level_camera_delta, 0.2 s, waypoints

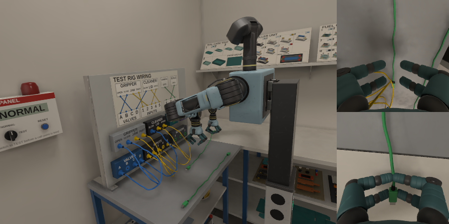R 335 570 1461, 0 100 0, -85 0 53, 0, tips 19 -6 106, 19 6 107, -19 13 107, -19 -12 107. L 149 507 1136, 0 100 -1, 86 -1 -52, 24, tips 19 20 109, 19 -20 109, -19 -20 109, -19 21 110. Base. Camera 602, -2 23 97, 100 8 0

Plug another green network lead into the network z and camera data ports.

R526498543501500500500t500511491i500483484m500480482r500519483 L499502499501500500501t500500500i500500500m500500500r500500500 B500500500
